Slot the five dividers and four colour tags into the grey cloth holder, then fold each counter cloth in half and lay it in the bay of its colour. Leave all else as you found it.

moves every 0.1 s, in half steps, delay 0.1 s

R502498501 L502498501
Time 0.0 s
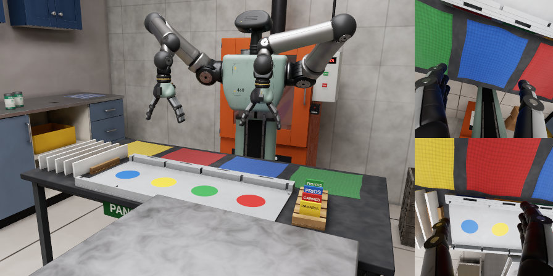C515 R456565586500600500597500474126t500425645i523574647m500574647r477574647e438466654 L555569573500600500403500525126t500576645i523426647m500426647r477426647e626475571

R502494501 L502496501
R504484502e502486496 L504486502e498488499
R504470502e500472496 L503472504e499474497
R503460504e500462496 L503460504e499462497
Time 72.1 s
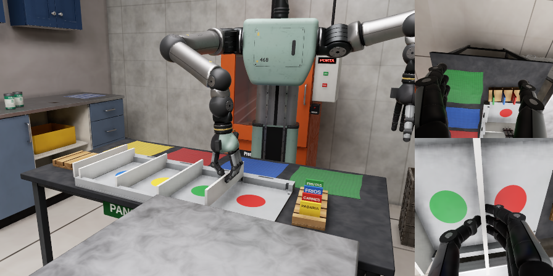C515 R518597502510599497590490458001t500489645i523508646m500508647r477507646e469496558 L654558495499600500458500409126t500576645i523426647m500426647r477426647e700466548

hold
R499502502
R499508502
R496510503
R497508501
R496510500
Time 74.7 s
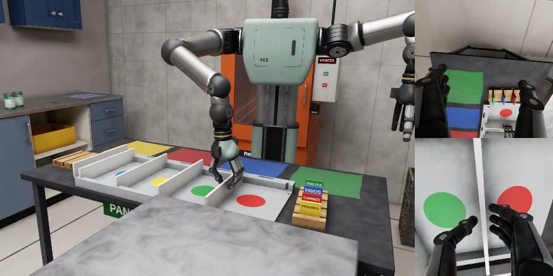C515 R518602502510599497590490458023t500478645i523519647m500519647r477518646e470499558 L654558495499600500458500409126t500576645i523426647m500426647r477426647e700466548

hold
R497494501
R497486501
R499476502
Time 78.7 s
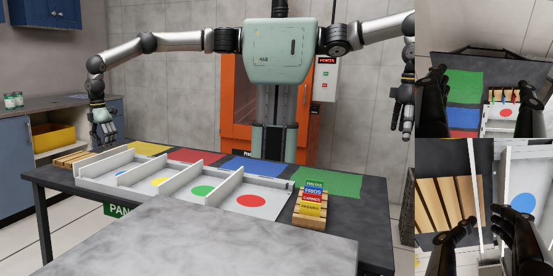C515 R394590571509600496590490458024t500478645i523520647m500520646r477519646e433489625 L654558495500600500458500409126t500576645i523426647m500426647r477426647e700466548

R501532503
R502522501
R504518502
R503518504
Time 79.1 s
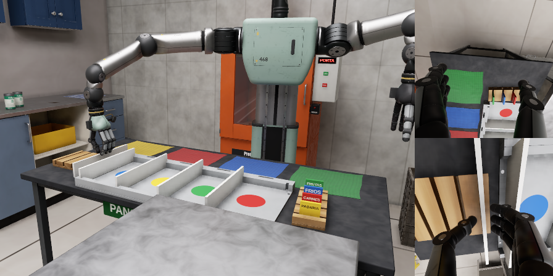C515 R392598572509600496590491458024t500478645i523520647m500520646r477519646e433492622 L654558495500600500458500409126t500576645i523426647m500426647r477426647e700466548

R501518503
R502514501e502500487
hold
hold
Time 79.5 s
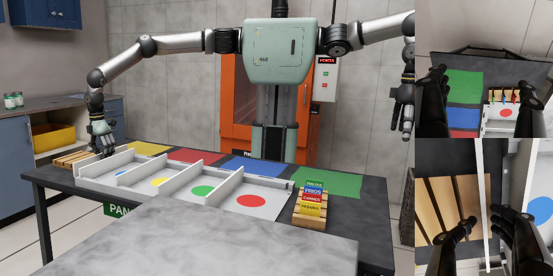C515 R392602572509600496590491458024t500478645i523520647m500520646r477519646e433493620 L654558495500600500458500409126t500576645i523426647m500426647r477426647e700466548

hold
R501498503
hold
hold
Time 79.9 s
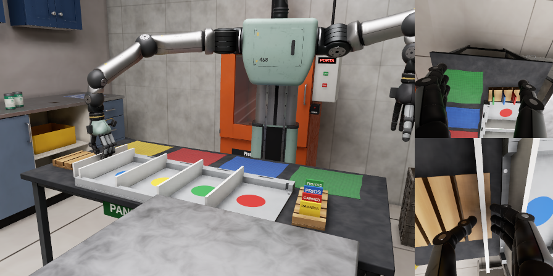C515 R392602572508600496590491458024t500478645i523520647m500520646r477519646e433492620 L654558495500600500458500409126t500576645i523426647m500426647r477426647e700466548

hold
hold
R504498502
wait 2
R504496502t500501500i500499500
R507496503t500504500i500495500m500496500r500496500
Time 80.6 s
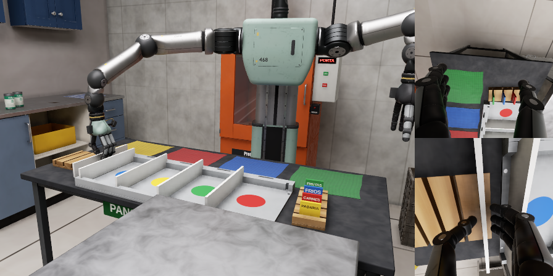C515 R393603572508600496590491458024t500478645i523520647m500520646r477519646e433492620 L654558495500600500458500409126t500576645i523426647m500426647r477426647e700466548

Rt500505500
Rt500505500i500495500m500496500r500496500
Rt500505500i500494500m500496500r500496500
R502498501502500501500t500505500i500494500m500496500r500496500
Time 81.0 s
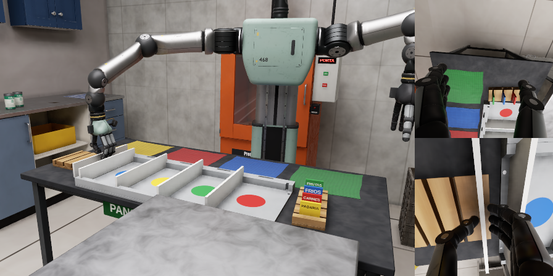C515 R393602572508600496590491458016t500482645i523515647m500516646r477516646e433492621 L654558495500600500458500409126t500576645i523426647m500426647r477426647e700466548

Rt500505500i500494499m500496500r500496500
Rt500505500i500494499m500496500r500495500
Rt500501500i500497500m500496500r500495500
Rt500499500i500499500m500496500r500495500
